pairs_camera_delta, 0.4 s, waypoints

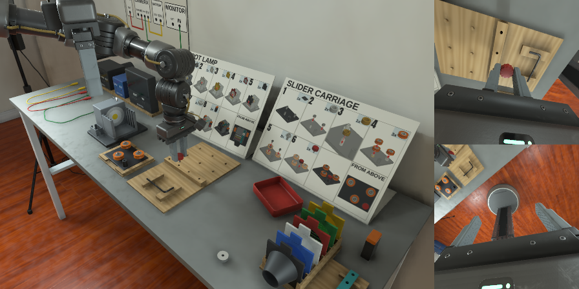R -208 -116 545, 0 83 55, 40 51 -76, 110. L -116 32 1012, 1 83 56, -69 41 -60, 25. Base. Camera 680, 0 -83 -55

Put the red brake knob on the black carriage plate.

R: position x=-1 y=+0 z=+0 rotation rx=+0.0 ry=+0.0 rz=+0.0 | L: position x=-64 y=-14 z=+14 rotation rx=-0.3 ry=+33.4 rz=+23.0 grip=-9 | base forward=+0 left=+0 turn_left=+0.0
